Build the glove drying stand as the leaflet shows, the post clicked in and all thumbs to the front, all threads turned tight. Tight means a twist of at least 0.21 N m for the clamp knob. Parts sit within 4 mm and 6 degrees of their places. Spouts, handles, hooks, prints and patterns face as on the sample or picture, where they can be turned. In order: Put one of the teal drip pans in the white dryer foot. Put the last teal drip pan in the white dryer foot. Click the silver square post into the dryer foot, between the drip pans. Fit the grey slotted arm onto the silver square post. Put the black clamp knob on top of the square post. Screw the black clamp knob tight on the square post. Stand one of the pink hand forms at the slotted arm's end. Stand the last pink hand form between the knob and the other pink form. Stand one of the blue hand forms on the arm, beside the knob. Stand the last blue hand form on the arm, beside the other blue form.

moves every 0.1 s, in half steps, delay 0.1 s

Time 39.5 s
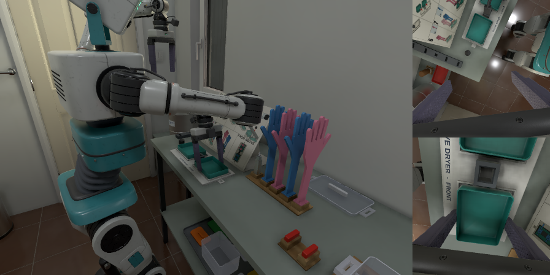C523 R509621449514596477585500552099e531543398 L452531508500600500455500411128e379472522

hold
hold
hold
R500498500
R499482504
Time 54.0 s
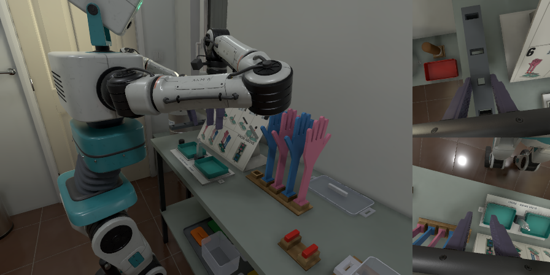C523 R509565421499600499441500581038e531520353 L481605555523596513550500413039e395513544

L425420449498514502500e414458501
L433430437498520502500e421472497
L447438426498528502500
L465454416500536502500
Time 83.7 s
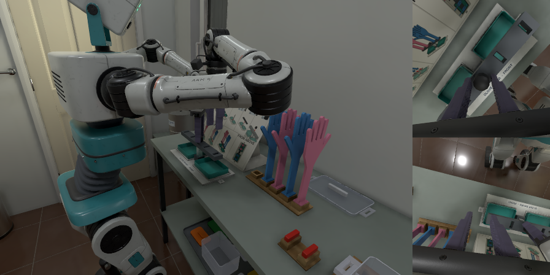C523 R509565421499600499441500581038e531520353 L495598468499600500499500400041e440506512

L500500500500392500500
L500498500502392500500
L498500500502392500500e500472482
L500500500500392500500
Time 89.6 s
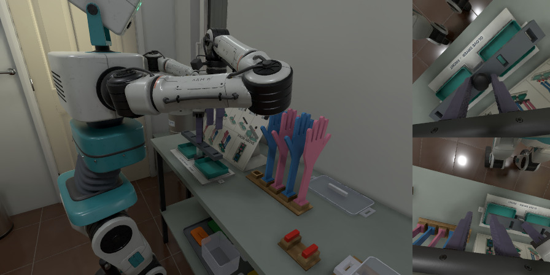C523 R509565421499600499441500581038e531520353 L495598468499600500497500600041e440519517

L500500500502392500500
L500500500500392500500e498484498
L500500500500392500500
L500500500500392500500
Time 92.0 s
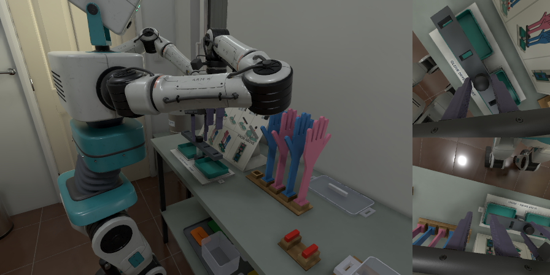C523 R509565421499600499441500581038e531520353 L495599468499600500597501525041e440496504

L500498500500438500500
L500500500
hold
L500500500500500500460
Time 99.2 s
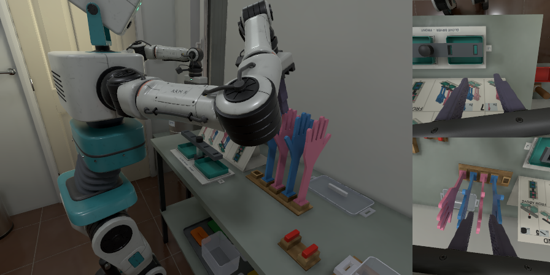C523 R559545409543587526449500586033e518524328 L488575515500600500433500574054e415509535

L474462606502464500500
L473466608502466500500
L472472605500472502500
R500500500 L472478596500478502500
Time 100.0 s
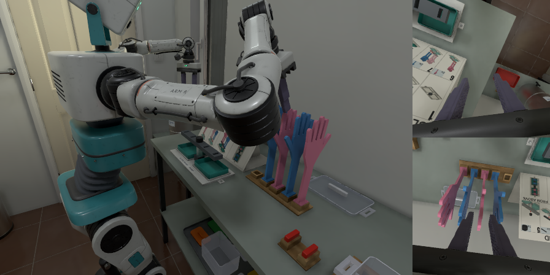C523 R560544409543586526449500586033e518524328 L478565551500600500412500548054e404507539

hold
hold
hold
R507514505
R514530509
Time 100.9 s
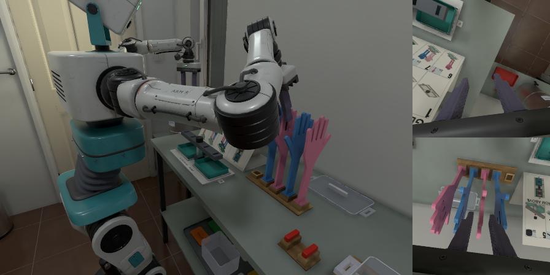C523 R565556413543587526449500586033e518526328 L478565552500600500412500547054e404507539

R533566519500500500500
R531558518
R523544513
R514530509
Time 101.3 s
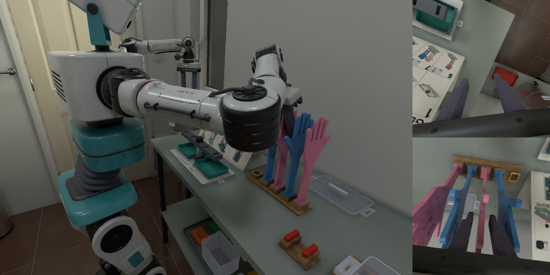C523 R572569416543587525449500586033e519528330 L478565552500600500412500547054e404507539

R507514505500500500500
hold
hold
R498500498500500500467
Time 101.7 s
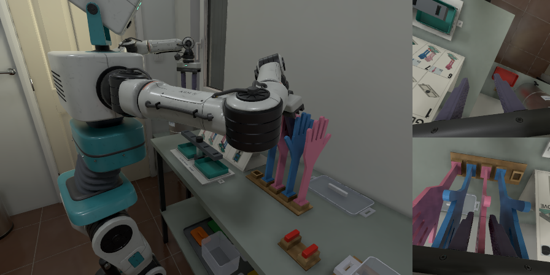C523 R574573418543587525449500586033e520528331 L478565552500600500412500547054e404507539

hold
R500500500
hold
hold
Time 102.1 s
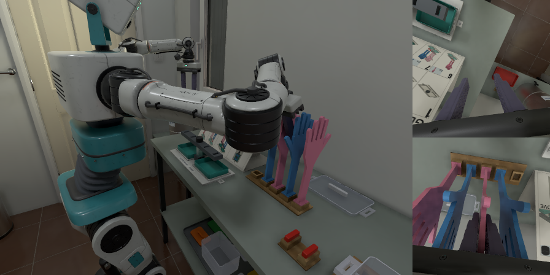C523 R574573418543587525449500586008e520528331 L478565552500600500412500547054e404507539

hold
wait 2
R500480500
R500460500e503486503 Le502500500
R493444495
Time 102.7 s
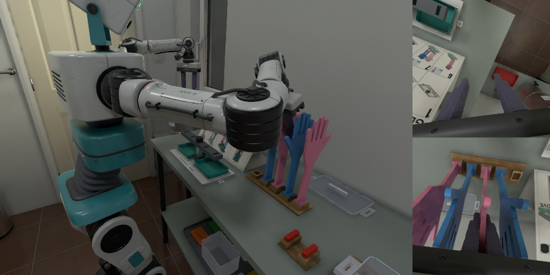C523 R574569418542587525449500586008e521527331 L478565552500600500412500547054e404507539

R483436487
R458432477
R431432468
R410436473
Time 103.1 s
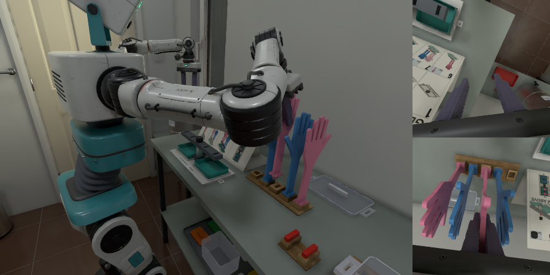C523 R567556414543587525449500586008e519525330 L478565552500600500412500547054e404507539

R399442488
R394450511
R395456536
R402464559e545458572
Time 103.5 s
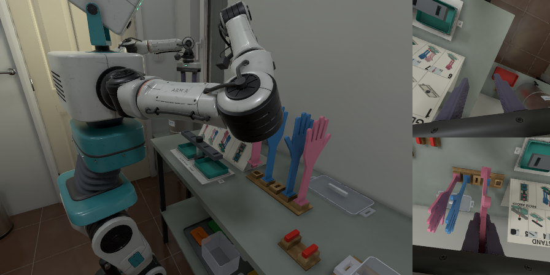C523 R542543414543587525449500586008e521521332 L478565552500600500412500547054e404507539

R408472576e548446596 L500500500
R415478588e540434606
R421482597e519414604
R428486602e500404600
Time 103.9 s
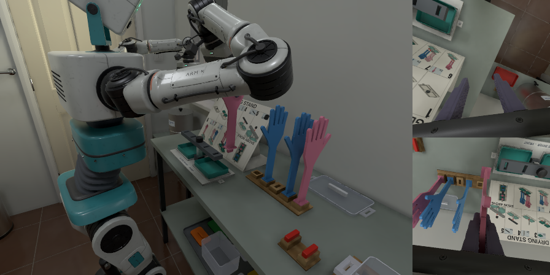C523 R525538430543587525449501586008e528511349 L478565552500600501412500547054e404507539

R433488605e493418608
R437494606e489442617
R438498608e476446614
R438500610e462444607
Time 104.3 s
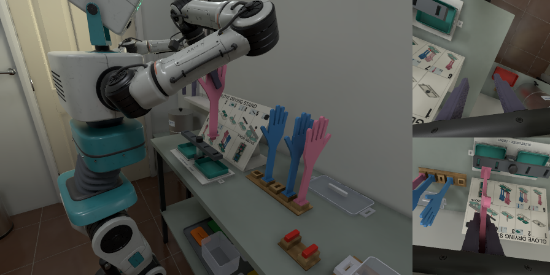C523 R511536453543587524449501586008e527493374 L478565552500600501412500547054e404507539

R440502610e458458608
R440506608e457476610
R438510608e452488607
R435514605e445496602
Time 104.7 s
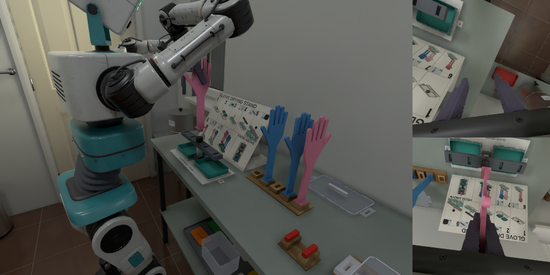C523 R496537479543587524449501586008e514483404 L478565552500600501412500547054e404507539

R436516598e443502595
R442520582
R453522564
R470520539
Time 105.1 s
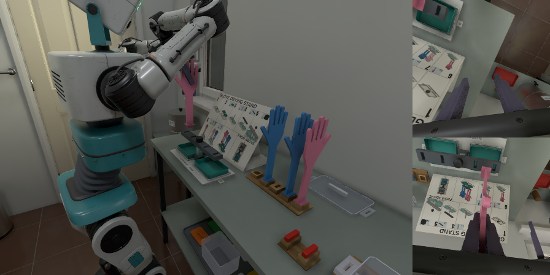C523 R484541495543587524449501586008e505484419 L478565552500600500412500547054e404507539

R484518518
R495510505
R498504502
hold
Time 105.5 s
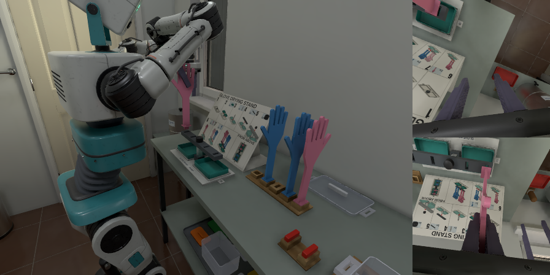C523 R481544499543587525449500586008e501485425 L478565552500600500412500547054e404507539

R500500500
hold
R502510500
R502522500
R500526500
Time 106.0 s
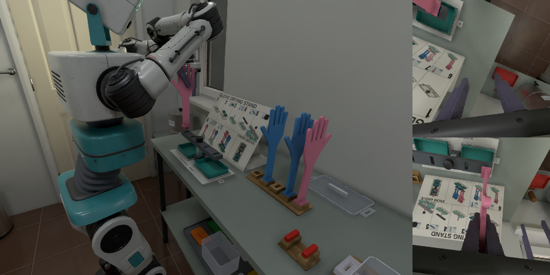C523 R481545499543587525449500586008e501486425 L478565552500600500412500547054e404507539

R500524500
R500522500
R500520500
R500512500
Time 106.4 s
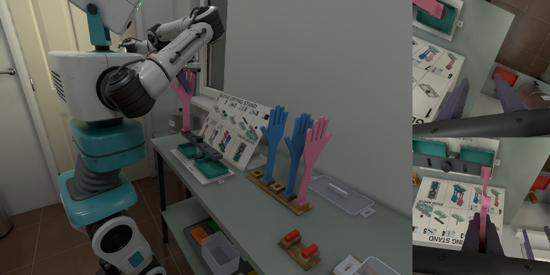C523 R481551499542587525449500586008e503489426 L478565552500600500412500547054e404507539

hold
hold
R500500500500500502524
hold
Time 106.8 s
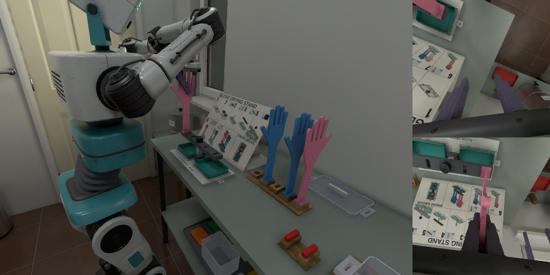C523 R481552499542587525449500586008e503489426 L478565552500600500412500547054e404507539

R500500500500500500500
hold
hold
hold
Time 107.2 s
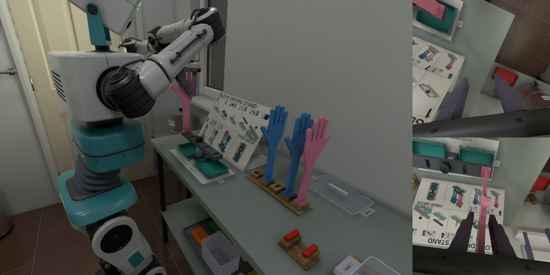C523 R481552499542587525449500586032e503489426 L478565552500600500412500547054e404507539

R495492497
R488476492
R479456486
R469440482
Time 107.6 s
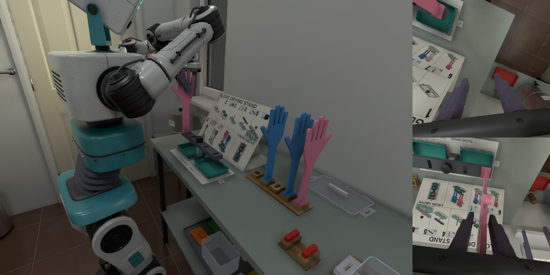C523 R480548498542587526449500586032e502488426 L478565552500600500412500547054e404507539

R465430479
R464424477
R467430479e468458485
R472444484e465456479
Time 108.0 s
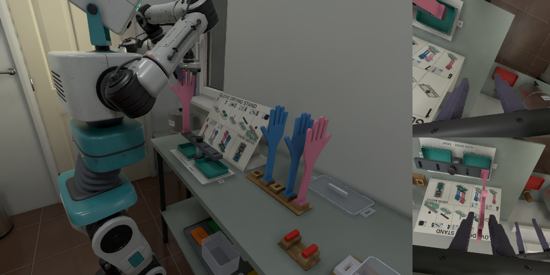C523 R471531493542587525449500586032e495478422 L478565552500600500412500547054e404507539

R480458486500508502500e466466485
R486470485497520505500e466474493
R490476475496536509500e457468491
R495476460495550513500e453462480
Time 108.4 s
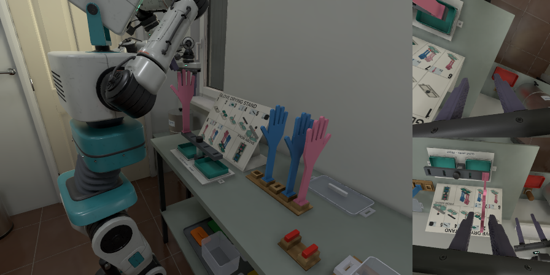C523 R468523489542589518463499593032e487471419 L478565552500600500412500547054e404507539

R500480447495560515500e471472478
R509490441498564517500e500486480
R520506440500564518500e523494474
R528520441502564518500
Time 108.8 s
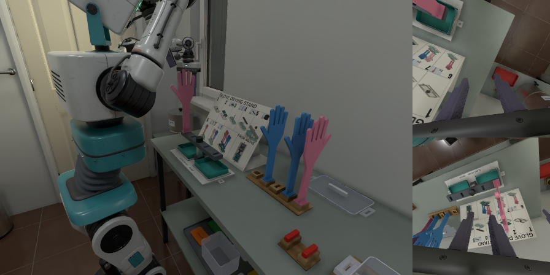C523 R469521476534594498509499600032e486466414 L478565552500600500412500547054e404507539

R533528446502566518500
R539532454504566518500
R547532463508564517500
R555528471509564514500e550508448
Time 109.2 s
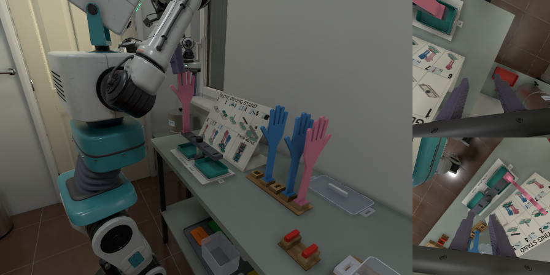C523 R477527467519598489551500586032e494468408 L478565552500600500412500547054e404507539

R562522482511564514500e540508450
R564514492513564512500
R564506500514560509500
R559500505514556507500
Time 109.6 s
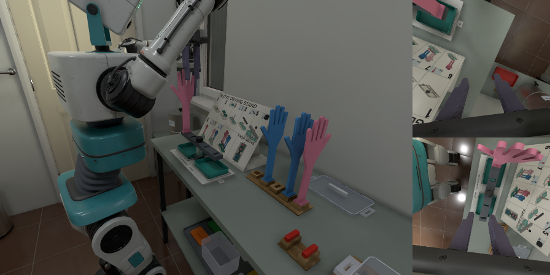C523 R490531464504600493585500552032e504470397 L478565552500600500412500547054e404507539

R548496506511546504500
R534496505509532502500 L500500500
R519496504506518501500
R509498502502508500500
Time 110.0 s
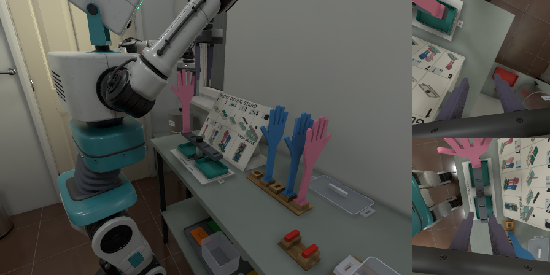C523 R499531465499600500597501524032e508472391 L478565552500600500412500547054e404507539

hold
hold
hold
B500500495
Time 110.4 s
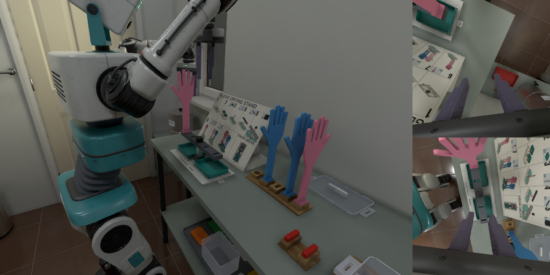C523 R500531465499600501598501522032e509472390 L478565552500600500412500547054e404507539

B500500481
L502500500 B500500463
R501500496 L503500497 B500500452
B500500452
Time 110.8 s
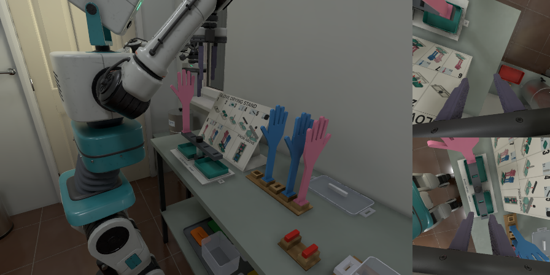C523 R503531458499600501599500514032e507472385 L488565546500600500416500554054e411507539

B500500463
B500500482
R499500504 L497500505
hold
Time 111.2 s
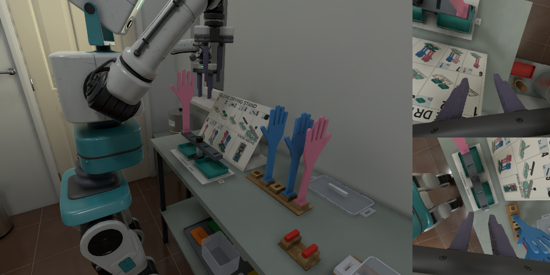C523 R507531449499600501600501505032e503472374 L500565538500600501421499561054e425507538

hold
hold
R516502490500506500500
R536502480500512500500
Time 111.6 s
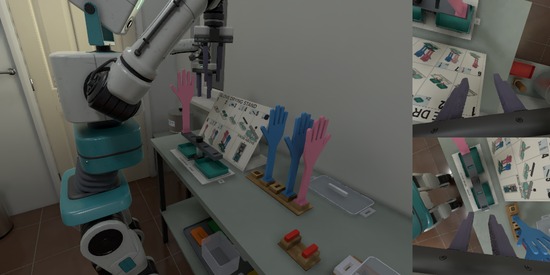C523 R507531449499600501600501505032e503472374 L499565539500600500421500561054e425507538

R562504464500522500500
R579506450500530500500 L500500500
R591506441500534500500
R596504436500536500500e510514463
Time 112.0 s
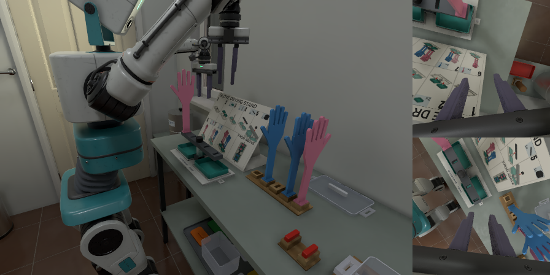C523 R525532438499600501599501483032e507476366 L499565539500600500421500561054e425507538

R596504434498538498500e507512466
R594502432498538498500e510514469
R591504431498540498500e510516473
R591506429500540498500e512518479
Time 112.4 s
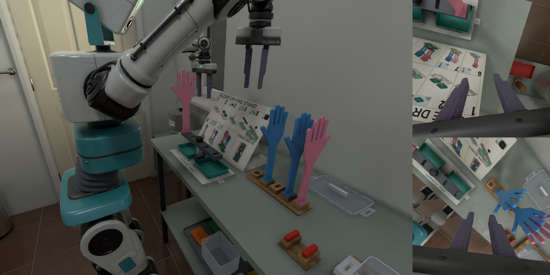C523 R543532425499600501591501458032e509478360 L499565539500600500421500561054e425507538

R591508429500540498500e511518485
R591510429498540500500e511518493
R591514431498540498500e522530497
R590522433498538498500e528538504
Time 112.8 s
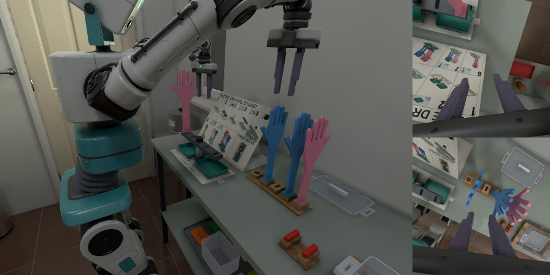C523 R563534409499600501574501432032e511482357 L499565539500600500421500561054e425507538

R585528438500534498500e525532513
R574528447500530498500
R555520463500522498500
R538516477498512498500
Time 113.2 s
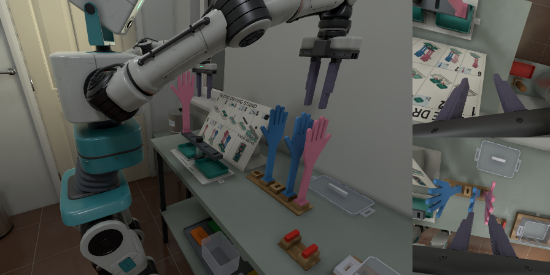C523 R581540396499600501553501415032e518491360 L499565539500600500421500561054e425507538

R520508489498506498500
hold
hold
hold
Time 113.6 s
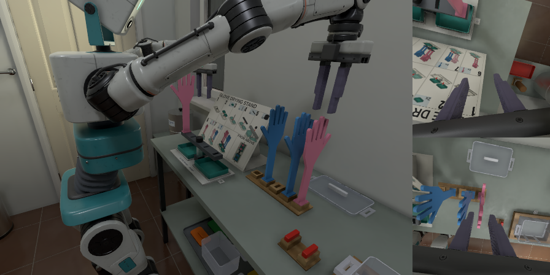C523 R584541394500600500551500414032e519492362 L499565539500600500421500561054e425507538

R500516500
R500534502
R500554502e506524470
R500570502502498500500e510534463
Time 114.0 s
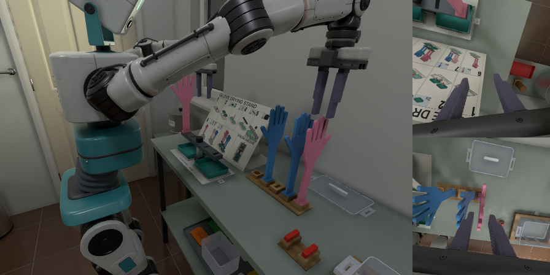C523 R584548395500600499551500414032e520495359 L499565539500600500421500561054e425507538

R500578500e509534465
R500578500
R500574502
R500568500e511536483
